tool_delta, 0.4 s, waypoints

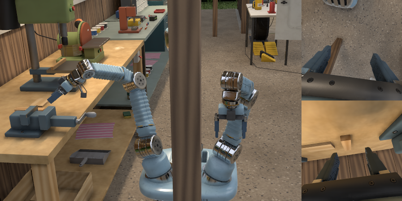R -505 652 1831, -79 61 3, -5 -1 -100, 62. L 286 703 1451, 0 100 0, 99 0 -16, 94. Camera 1636, -2 35 94, 100 4 0

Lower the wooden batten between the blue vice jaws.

R495488515511500508500 L500500500
